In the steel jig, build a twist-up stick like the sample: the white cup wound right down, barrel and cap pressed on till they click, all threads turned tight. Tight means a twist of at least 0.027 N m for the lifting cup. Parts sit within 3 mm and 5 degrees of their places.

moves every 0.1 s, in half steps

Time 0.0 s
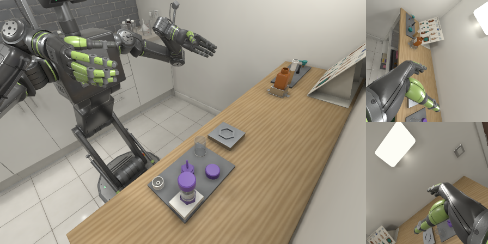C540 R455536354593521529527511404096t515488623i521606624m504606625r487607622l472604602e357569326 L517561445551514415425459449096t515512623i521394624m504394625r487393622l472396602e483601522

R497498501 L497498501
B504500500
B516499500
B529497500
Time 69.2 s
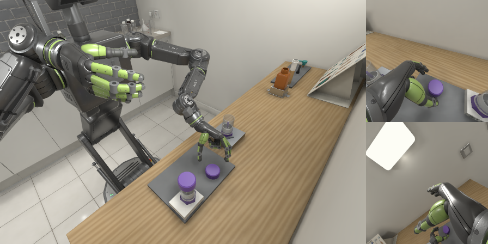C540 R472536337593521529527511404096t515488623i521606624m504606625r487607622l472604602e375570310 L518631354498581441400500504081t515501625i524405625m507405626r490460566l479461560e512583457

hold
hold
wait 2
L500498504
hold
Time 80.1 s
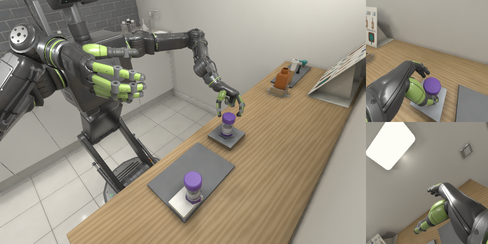C540 R473536337593522529527511404096t515488623i521606624m504606625r487607622l472604602e375570310 L540614398499580440400501503071t518499625i525412626m506413625r490459558l478459553e509571505

L499424549t497505500m500490500r500501503l501501505
L500414547r500499505l501501504
L500414538l501501504
L498430533500500500500l500500502
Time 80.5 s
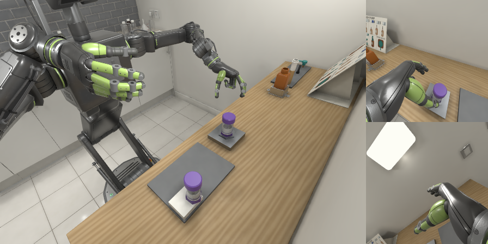C540 R472535338593521529527511404096t515488623i521606624m504606625r487607622l472604602e375570310 L540597408499580439400501503085t515504625i524403625m506403625r490459563l479461558e505566514

L498450529r500500502l500500501
L500472518
Lr500501501
Lr500501501
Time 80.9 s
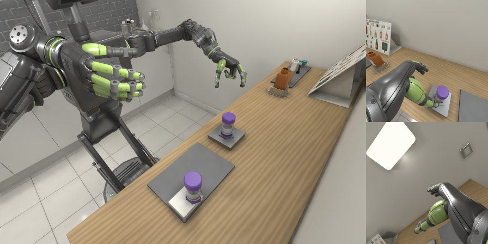C540 R472536338593522529527511404096t515488623i521606624m504606625r487607622l472604602e375570310 L540590412499580439400501503085t515504625i524403625m506403625r490459565l478461559e503564517

hold
hold
hold
L496498500
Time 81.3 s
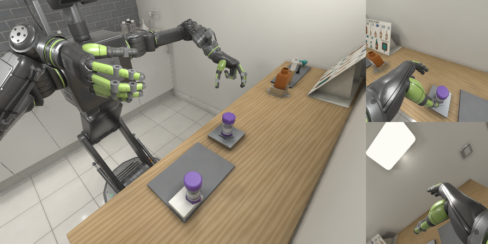C540 R472536338593522529527511404096t515488623i521606624m504606625r487607622l472604602e375570310 L540590412499580439400501503085t515504625i524403625m506403625r490460566l478461559e503564517

hold
L496498500
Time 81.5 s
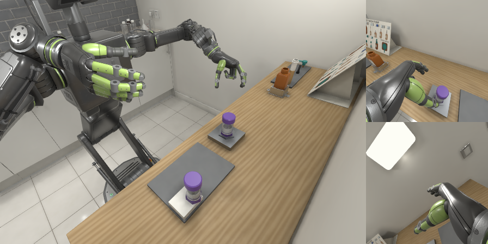C540 R472536338593522529527511404096t515488623i521606624m504606625r487607622l472604602e375570310 L540590412499580439400501503085t515504625i524403625m506403625r490460566l478461559e503564517

hold
hold
hold
hold
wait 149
done
